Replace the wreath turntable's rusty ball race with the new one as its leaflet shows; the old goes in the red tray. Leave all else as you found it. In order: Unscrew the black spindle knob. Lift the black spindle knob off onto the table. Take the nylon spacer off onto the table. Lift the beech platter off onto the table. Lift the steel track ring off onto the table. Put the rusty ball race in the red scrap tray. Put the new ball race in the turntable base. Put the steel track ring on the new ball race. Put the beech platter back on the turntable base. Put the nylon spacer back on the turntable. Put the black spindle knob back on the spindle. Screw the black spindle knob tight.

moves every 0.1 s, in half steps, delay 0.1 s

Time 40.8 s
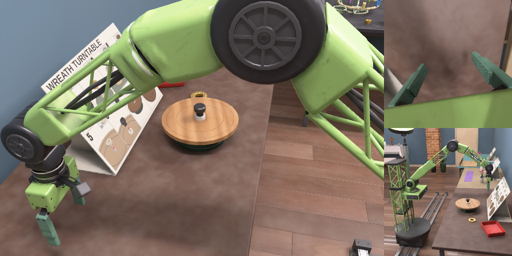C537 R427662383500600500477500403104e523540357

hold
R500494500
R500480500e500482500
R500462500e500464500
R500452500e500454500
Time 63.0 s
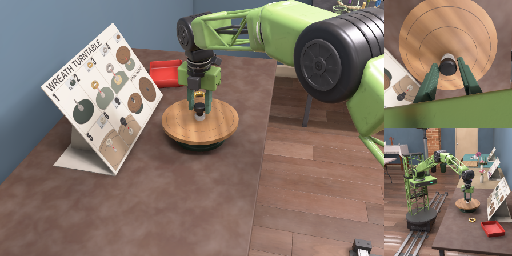C537 R503655476500600500588500452042e559563379

R500500500500582500500
R500500500500582498500
R500500500500582500500
R498500500500582500500
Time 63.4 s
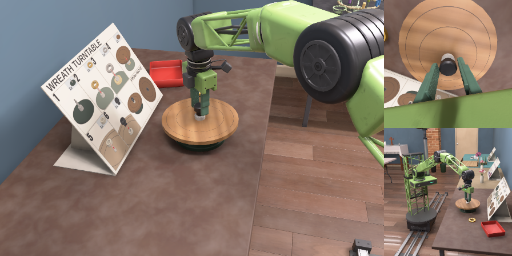C537 R503655476500600500544500410042e559564379

R500498500500584500500
R500500500500584500500
R500502500500582500500
R500498500500582500500
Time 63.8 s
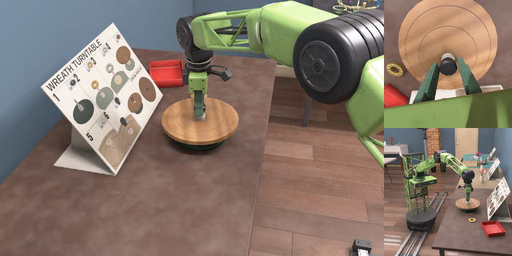C537 R503655476500600500484500401042e559564379

R500500500500584500500
R500500500500584500500
R500500500500582500500
R500502500498582500500
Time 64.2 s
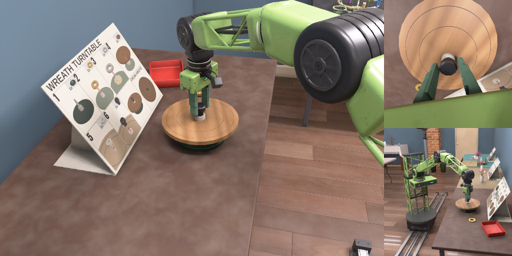C537 R503655476500600500429500429042e559564379

R500500500500582500500
R500500500500582500500
R500498500500584500500
R500500500500584500500
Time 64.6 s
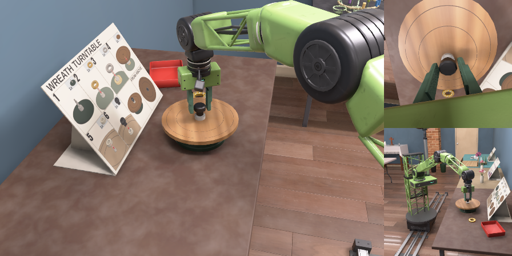C537 R503655476500600500402500483042e559564379

R500500500500582500500
R500500500500582500500
R500502500500584500500
R500500500500584500500
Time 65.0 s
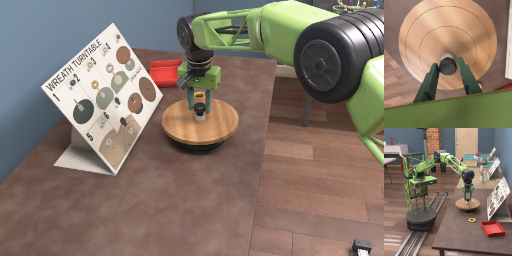C537 R503655476500600500410500543042e559564379

R500498500500582500500
R500500500500582500500
R500500500500582500500
R500500500500582500500
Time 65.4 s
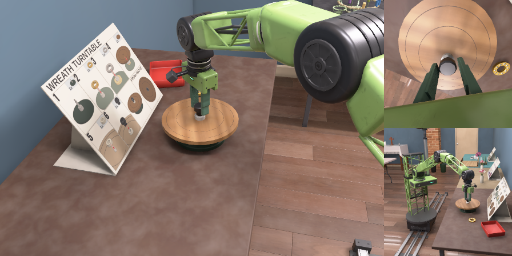C537 R503655476500600500451500587042e559563379

R500500500500564500500
R500500500500532500460
R500500500500510500460
R500500500500504500460
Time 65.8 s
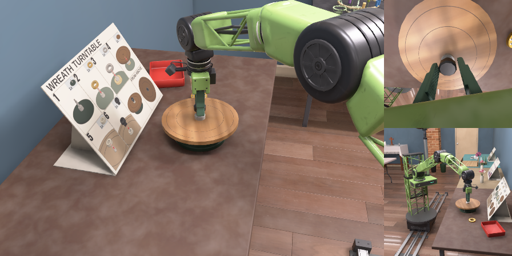C537 R503655476500600500494500600042e559563379

R500500500500482500464
R500500500500448500500
R500500500500424500500
R500500500500418500500
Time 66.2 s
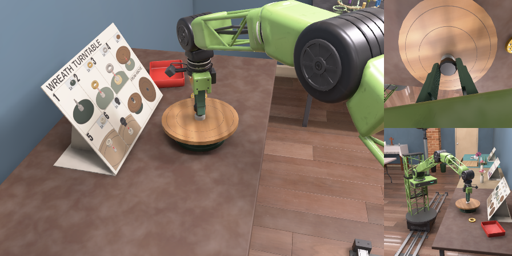C537 R503655476500600500478500598035e559563379

R500500500500418500500
R500500500500418500500
R500500500500418500500
R500500500500418500500
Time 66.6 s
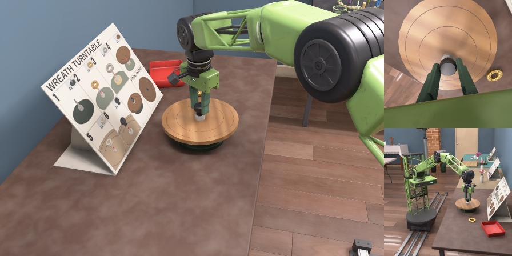C537 R503655476500600500426500568035e559563379

R500500500500418500500
R500500500500418500500
R500500500500418500500
R500500500500418500500
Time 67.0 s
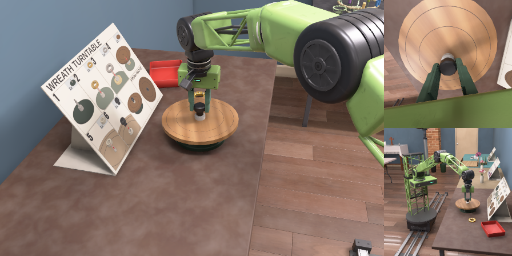C537 R503655476500600500401500513035e559564379

R500500500500418500500
R500500500500418500500
R500500500500418500500
R500500500500418500500
